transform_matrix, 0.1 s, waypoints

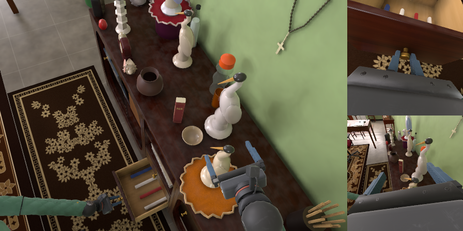R 524 -436 1233, 81 45 -37, 55 -80 24, 110. L 472 -6 169, 57 -57 -59, -71 -71 0, 27. Camera 201 -327 1937, 48 9 -87, 31 -95 7
right matrix: 0.186 0.553 0.812 0.524 0.399 -0.798 0.452 -0.436 0.898 0.240 -0.369 1.233; gripper: 0.110
left matrix: 0.419 -0.708 0.568 0.472 -0.416 -0.706 -0.573 -0.006 0.807 0.004 -0.591 0.169; gripper: 0.027

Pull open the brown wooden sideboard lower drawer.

left matrix: 0.428 -0.708 0.562 0.443 -0.424 -0.706 -0.567 0.024 0.798 0.005 -0.602 0.168; gripper: 0.000
